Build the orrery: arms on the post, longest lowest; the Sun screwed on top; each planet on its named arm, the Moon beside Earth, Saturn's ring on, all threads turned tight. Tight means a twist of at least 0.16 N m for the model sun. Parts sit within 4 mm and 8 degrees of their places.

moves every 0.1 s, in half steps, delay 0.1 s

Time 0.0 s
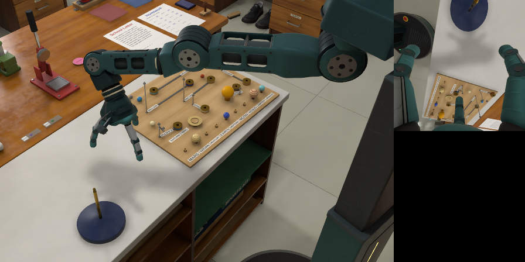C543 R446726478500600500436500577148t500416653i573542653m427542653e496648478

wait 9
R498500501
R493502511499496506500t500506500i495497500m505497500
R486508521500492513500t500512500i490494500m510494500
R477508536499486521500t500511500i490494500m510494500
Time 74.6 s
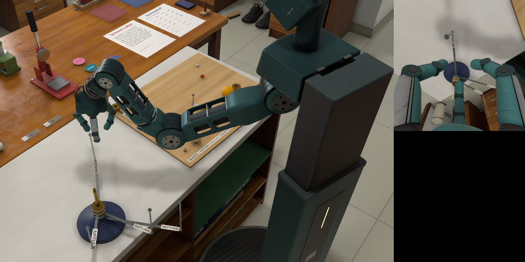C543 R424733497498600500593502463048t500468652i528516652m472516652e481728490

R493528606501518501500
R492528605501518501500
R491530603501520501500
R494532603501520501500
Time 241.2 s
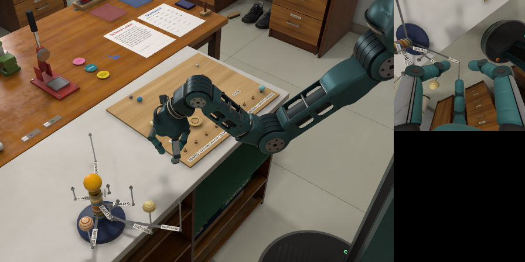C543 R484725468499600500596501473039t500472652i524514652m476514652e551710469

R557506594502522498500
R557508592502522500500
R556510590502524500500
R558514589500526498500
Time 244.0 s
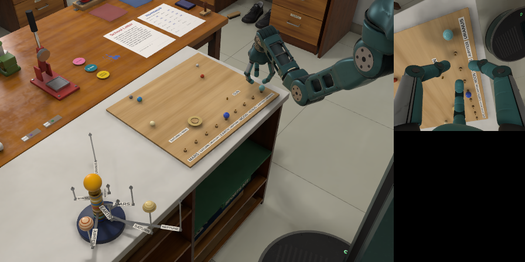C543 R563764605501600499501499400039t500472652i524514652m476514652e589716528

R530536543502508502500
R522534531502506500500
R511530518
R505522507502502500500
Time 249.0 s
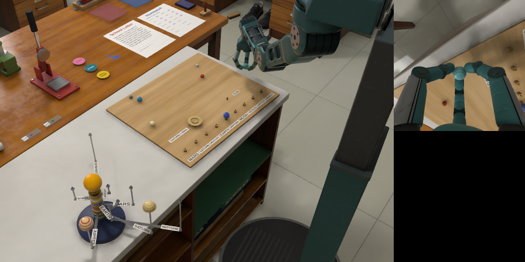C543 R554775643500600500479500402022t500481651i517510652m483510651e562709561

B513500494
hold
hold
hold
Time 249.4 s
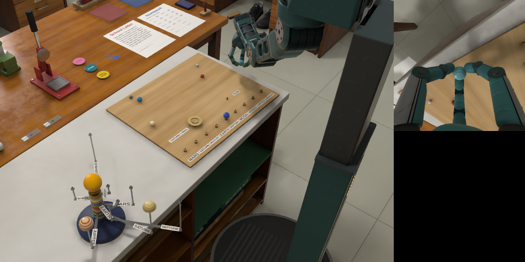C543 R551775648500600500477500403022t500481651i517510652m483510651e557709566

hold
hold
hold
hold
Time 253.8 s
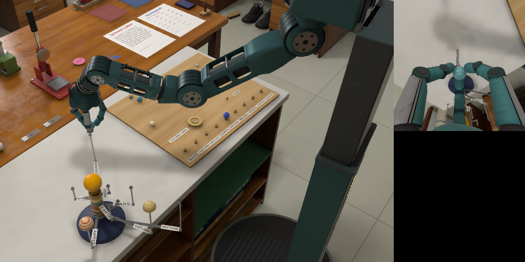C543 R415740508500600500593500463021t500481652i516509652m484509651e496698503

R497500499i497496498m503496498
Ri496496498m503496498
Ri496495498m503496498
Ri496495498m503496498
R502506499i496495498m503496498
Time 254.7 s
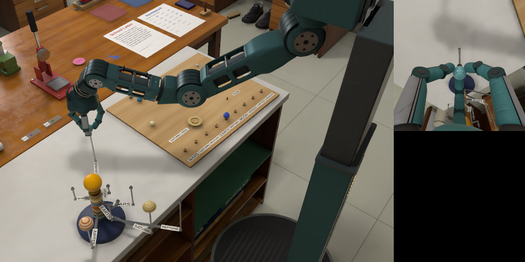C543 R414742507500600500593500464021t500481652i517510652m484509651e496697502

R500500500i496495498m503496498
Ri496495498m503496498
Ri496495498m503496498
Ri496495498m503496498
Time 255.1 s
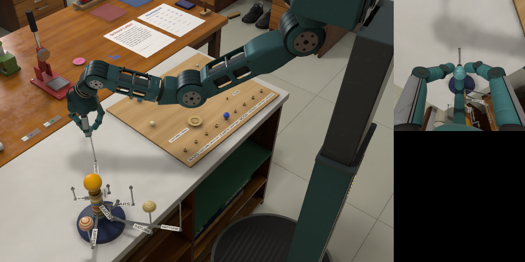C543 R414742507500600500593500464021t500481652i517510652m484509651e496698502

R500502500i496495498m503496498
Ri496495497m503496498
R501504502i496495497m503496498
R501506502i497495498m503496498
R500508500i497495498m503496498
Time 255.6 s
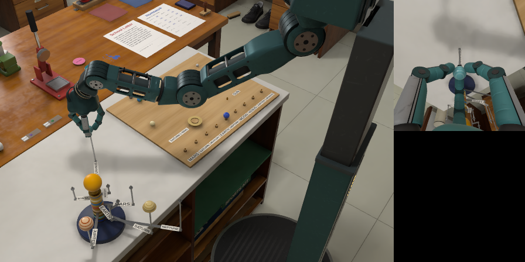C543 R414743507500600500593500464021t500481652i517510652m484509651e496698502

R500508500i497495498m503496498
R500506500i497495498m503496498
R500506500i497495498m503496498
Ri497495498m503496498
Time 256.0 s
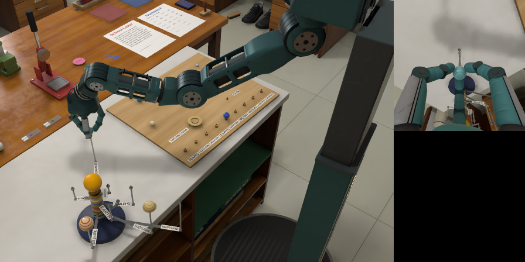C543 R414744507500600500593500464021t500481652i517510652m484509651e496698502

Ri497495498m503496498
Ri497495498m503496498
Ri497495498m503496498
Rt500503499i497496499m502497499
Rt500501500i499499500m501499500
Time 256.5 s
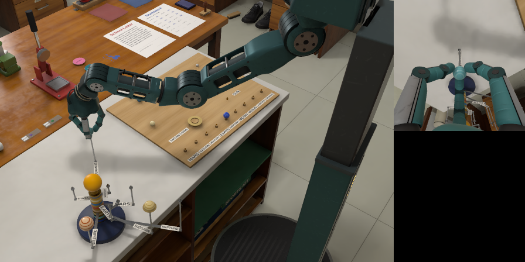C543 R414745507500600500593500464021t500481652i517510652m484509651e496698502

Rt500499500i501500500m499500500
Rt500499500m499501500
Rt500498500i502501500m498501500
Rt500498500i502501500m498501500
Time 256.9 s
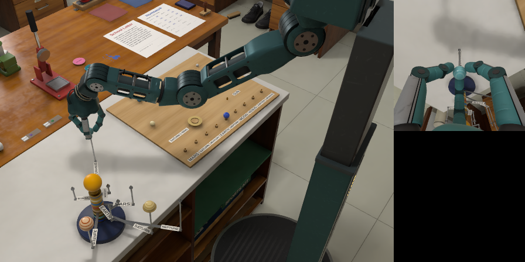C543 R414745507500600500593500464024t500480652i518510652m482510651e496698502

hold
Rt500498500i502501500
Rt500498500i502501500m498501501
Rt500498500
Rm498501501
Rt500499500
hold
R500498500t500497500i503502500m497502500
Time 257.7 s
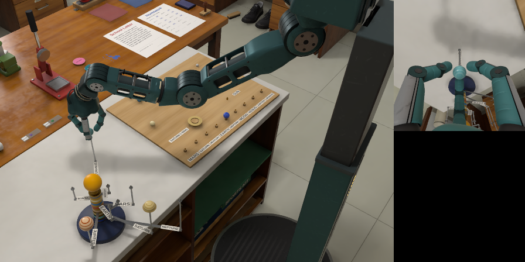C543 R414745507500600500593500464032t500476652i521512652m479512652e496698502

R500480500
R503460503i502501500
R514442516500502500500
R531434533500506500500
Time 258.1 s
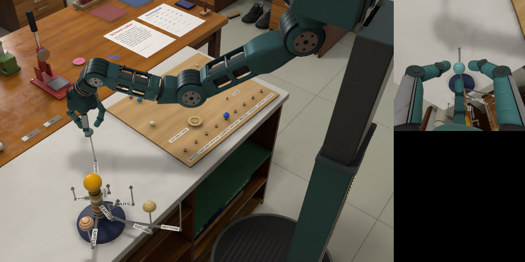C543 R415739507500600500593500464038t500473652i524514652m476514652e496697502

R552448553500512500500
R568472569499514498500
R577490576499516498500
R581500575499518498500
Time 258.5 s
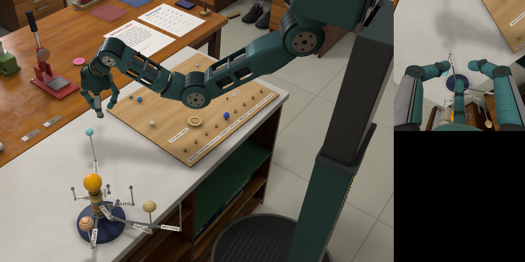C543 R427729519499600500590501456038t500473652i524514652m476514652e499703507

R583506570499518498500
R586510566501518497500
R587514564501518497500
R589518561499520498500
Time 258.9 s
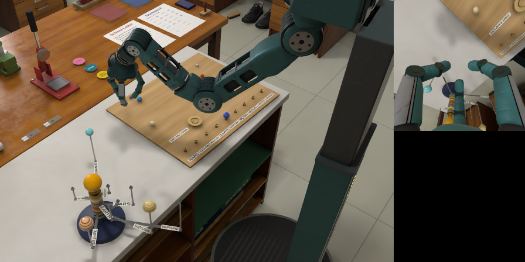C543 R445731534499600500583501444038t500473652i524514652m476514652e509713514

R590520560499520498500
R591522556501520497500
R591526552502520499500
R591528550500522500500
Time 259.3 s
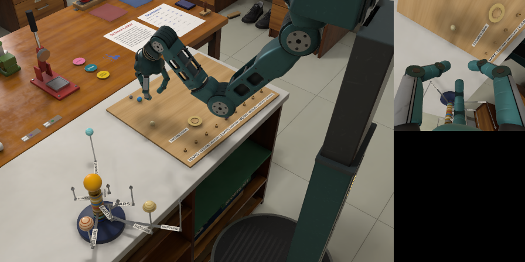C543 R464735547500600500574500432038t500473652i524514652m476514652e521721519

R592530547499524498500
R592532543499524498500
R594536540501524497500
R594540536502524499500
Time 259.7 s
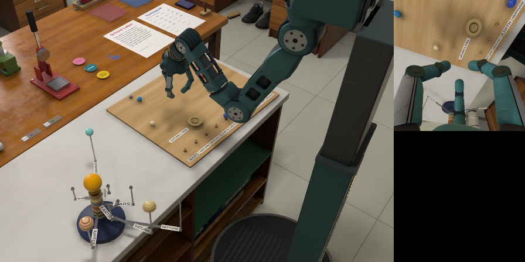C543 R484742557499600500561500420038t500473652i524514652m476514652e536729520

R593542532500524500500
R593546532499526498500
R590550531501528497500
R587554528502528499500
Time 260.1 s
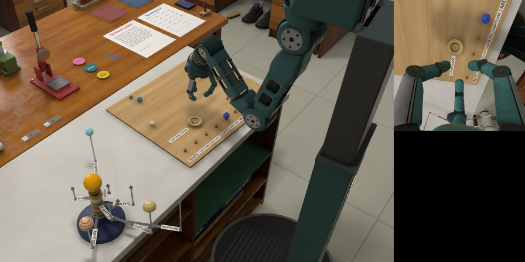C543 R505751564500600500544500410038t500473652i524514652m476514652e551734516

R582558525500528500500
R577560525500526500500
R566558523502524499500
R553554517501520497500
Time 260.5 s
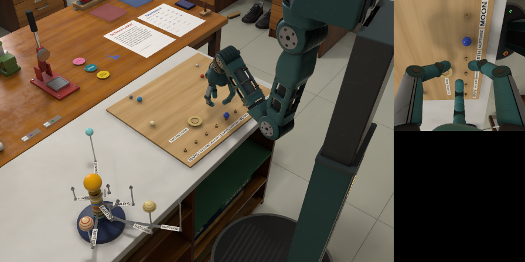C543 R522764569499600499525500403038t500473652i524514652m476514652e563736508

R539548513501514497500
R528542511502510499500
R517532505500506500500
R509522501500504500500
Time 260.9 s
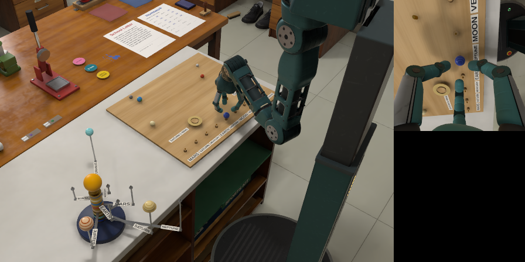C543 R530774572500600500515500401038t500473652i524514652m476514652e568736503

R503512501
hold
R500500500
hold
R500502500
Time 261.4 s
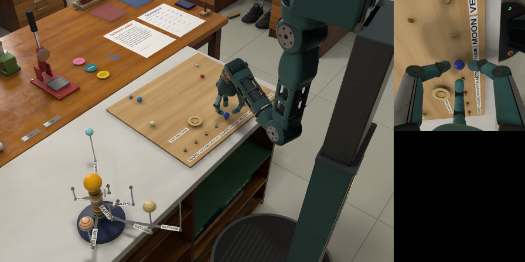C543 R531776572500600500514500401038t500473652i524514652m476514652e568736502

R500512500
R499524498
R499530498
R498528501
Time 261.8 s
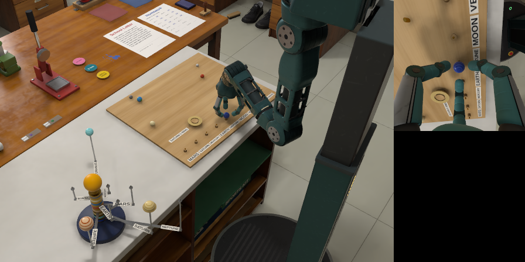C543 R531780572500600500514500401038t500473652i524514652m476514652e569736501

R500522500
R500514500
R500506500
hold
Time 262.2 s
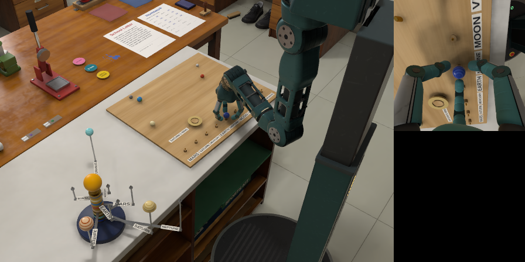C543 R531784572500600500514500401038t500473652i524514652m476514652e569736501

hold
Rt500505500i496497500m505497500
Rt500511500i491495500m510494500
Rt500502499i497498499m503498499
Rt500505498i492496497m508496497
Rt500503500i497498500m503498500
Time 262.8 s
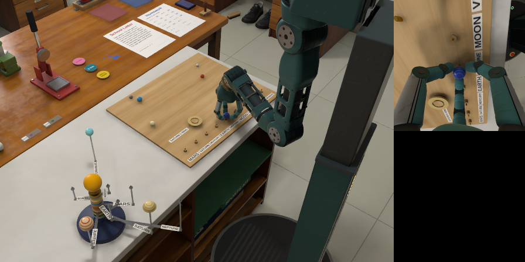C543 R531784572500600500514500401024t500480652i518510652m483510652e569736500

Rt500502501i498499501
Rt500499500i499500500m501500500
Rt500502498i494497496m505497496
Rt500505497i492495495m508496495
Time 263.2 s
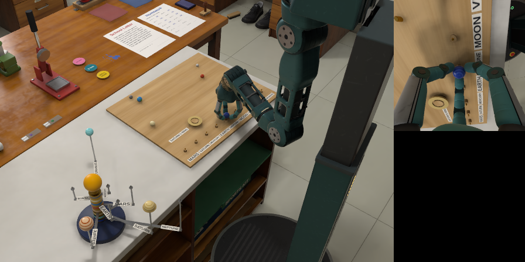C543 R531784572500600500514500401022t500480652i517510653m484509653e569736500

Ri493496496
Rt500506498i493496497m508496497
hold
hold
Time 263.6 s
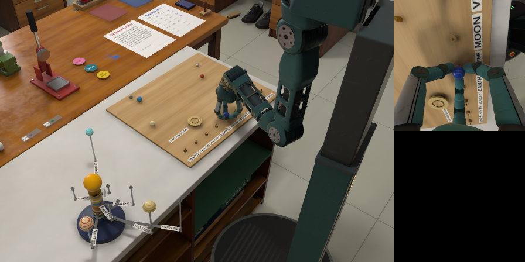C543 R531784572500600500514500401020t500480651i515509651m485509651e569736500

R500480500
R496460500500498500500
R473442491500490500500
R450436480500480500500
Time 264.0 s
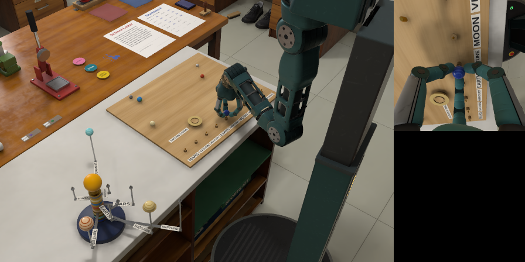C543 R530780572500600500514500401020t500481652i516509651m485509652e569736501

R431440468500472500500
R418450458500468500500
R415460448500466500500
R417466441498466501500
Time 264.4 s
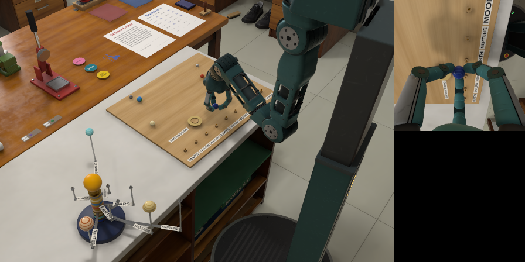C543 R516767566500600501533501406020t500481652i516509651m485509652e565736506

R421468435498466501500
R423470430498466501500
R427474424498466501500
R434476420500468500500
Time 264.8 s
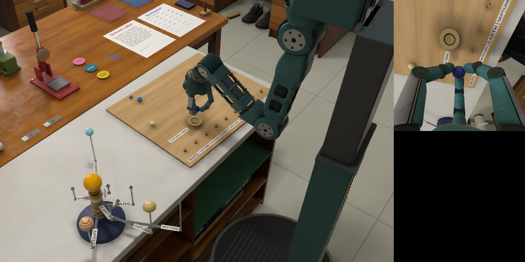C543 R499760552500600501556501417020t500481652i516509651m485509652e558736509

R441476415500468500500
R444478412498466501500
R449480408498466501500
R457480405498468501500
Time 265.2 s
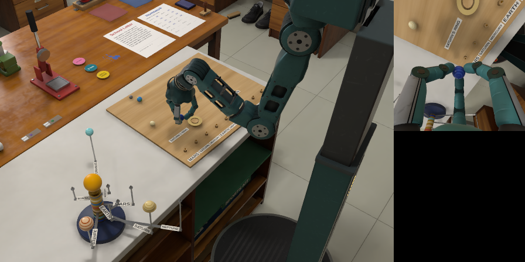C543 R486755534500600501575501433020t500481652i516509651m485509652e551735508

R464480402498468501500
R470482400497468499500
R477482396497468499500
R483482395498468501500
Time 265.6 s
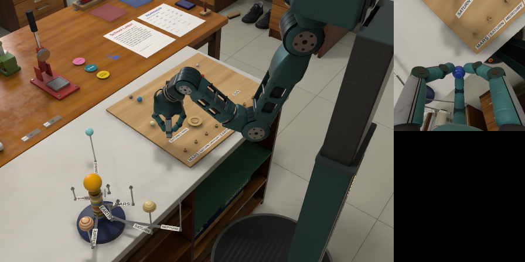C543 R477751512500600501589500454020t500481652i516509651m485509652e545733504

R489484395498468501500
R495484395498470501500
R502484395498470501500
R508486395500470500500
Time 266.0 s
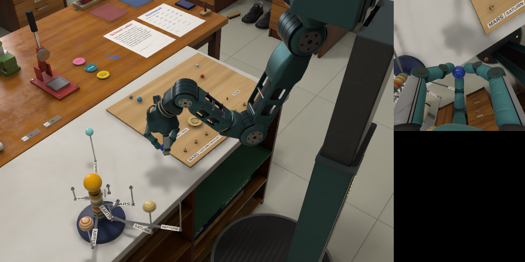C543 R475747489500600501597500476020t500481652i516509651m485509652e541732497

R517486396499470498500
R522486398497470499500
R527486400498470501500
R531488405498472501500
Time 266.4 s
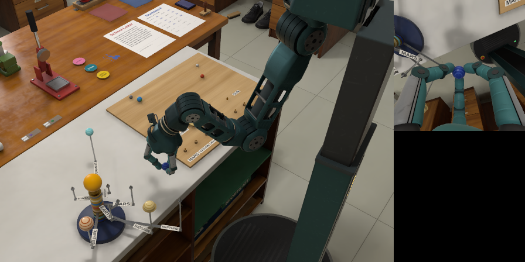C543 R478744467500600501600500498020t500481652i516509651m485509652e539730489

R534490417497476499500
R531490429499478498500
R528492443500482500500i493495497m507495496
R524494455498486501500i493495497m507495496
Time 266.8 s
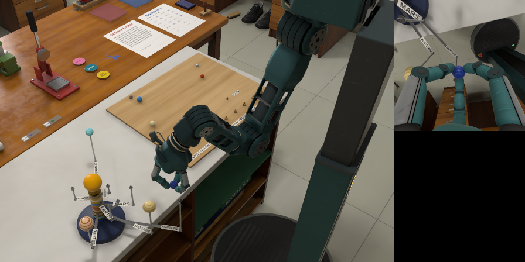C543 R485742448500600501598500517020t500481652i516509651m485509652e540729481

R518496468497490499500t500506497i493495497m507495496
R511496479499492498500i493495497
R507498491i493495497
Rt500506498i493494497
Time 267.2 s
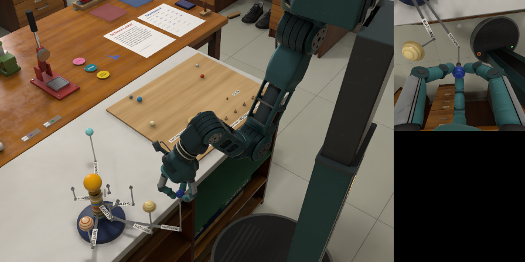C543 R489741440500600501597500526020t500481651i516509651m485509651e541728478

Ri493494497
R498500501i493494497
Ri493494496
R497504503i493494496
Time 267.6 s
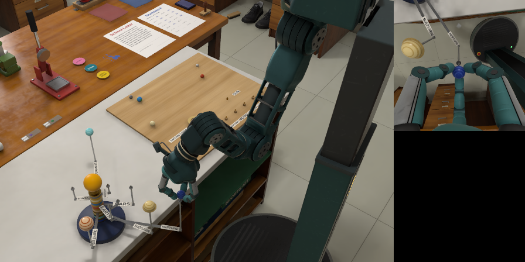C543 R489741440501600500596499526020t500481652i516509652m485509651e541728478

R497508503i493494496
R497508503i494494496
R499506503i494494496
Ri494494496
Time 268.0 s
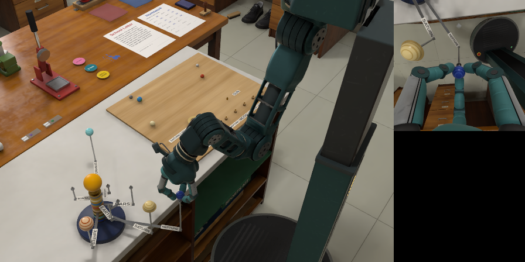C543 R489742441501600500597499526020t500481652i515509652m485509651e541728479

Ri494494496
Ri494494496
Ri494494497m507495497
Ri494494497m507495497
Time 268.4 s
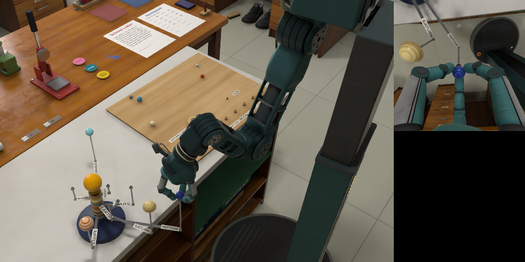C543 R489742441501600500597499526020t500481652i515509651m485509651e541728479

R500500500i494494497m507495497
R500502500i493494496m507495496
R500504500i493494496m507495496
R500506500i494494496m507495496
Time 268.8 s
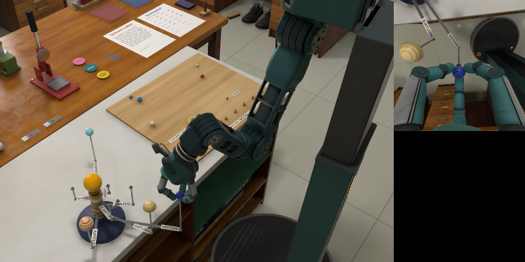C543 R489742441501600500597499526020t500481652i516509651m485509652e541728479

R500506500i494494496m507495496
R500506500i494494496m507495496
R500508500i494494497m507495496
R500506500i494494497
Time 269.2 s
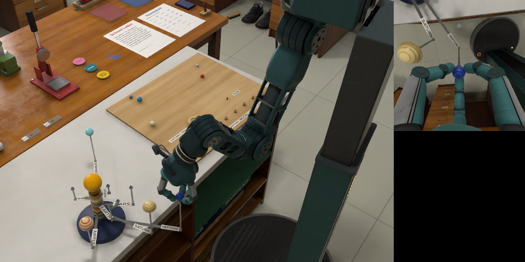C543 R488744441501600500596499526020t500481652i516509651m485509651e542729480

R500504500i494494497
Ri494494497m507495497
Rt500505498i495495498m505496498
Rt500504498i497496498m503497498
